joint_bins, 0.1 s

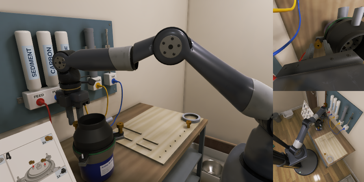R joints -27 62 29 0 88 -78, 633 297 173, 0 0 -100, -97 -26 0, 34. Torso joints 485. Base. Camera 100 582 457, 61 -73 -29, -77 -63 -4

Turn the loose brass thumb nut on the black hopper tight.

128 127 129 128 127 83 80 128 128 128 128
